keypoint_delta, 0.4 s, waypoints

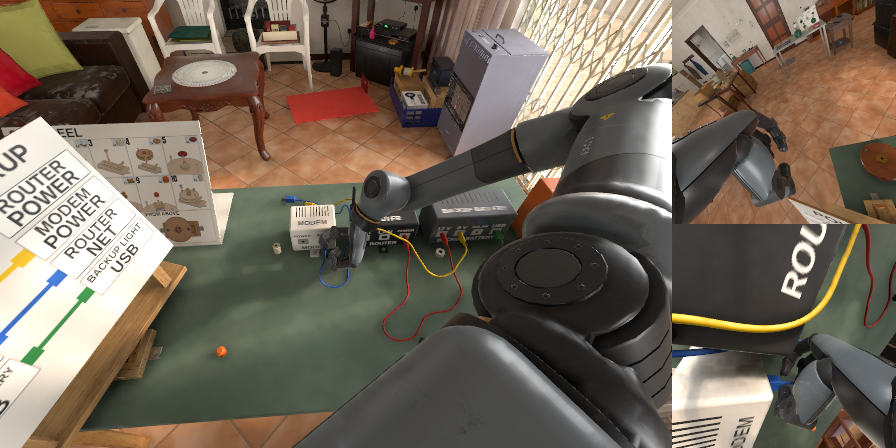R -30 577 392, -88 47 5, 39 78 -50, 4, tips 17 32 108, 25 61 109, 6 44 72, -13 40 66. L -564 116 26, -1 99 10, 91 -3 42, 7, tips 17 -30 107, 25 -62 109, 6 -44 75, -13 -40 67. Base. Head -35 50. Camera 617, 0 77 64, 100 0 0

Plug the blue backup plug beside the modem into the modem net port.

R515490500499496501502503497t501498500i500502500m500500502r500500501 L500500500504500503496500499t501501500i500500500m500500500r500500500 B500500500
